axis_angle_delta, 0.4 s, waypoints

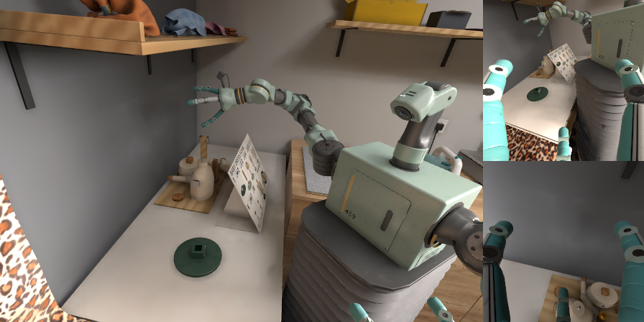R 360 -601 467, 83 -47 -30, -56 -74 -37, 142, tips 0 -81 147, 70 41 147, -70 41 147. L 353 214 355, -28 -96 -7, -90 23 37, 142, tips 0 82 147, 71 -41 147, -71 -41 147. Base. Camera 670 281 731, -45 -76 -47, -88 47 8

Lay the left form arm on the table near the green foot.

right position: -5.6 -7.3 -6.0; rotation: 0.85 -0.17 -0.50 23.0; gripper: 11.5; thumb: 0.0 1.5 -0.1; index: -1.6 -0.9 -0.1; middle: 1.6 -0.9 -0.1
left position: 0.0 0.0 0.0
base: 0.0 0.0 0.0
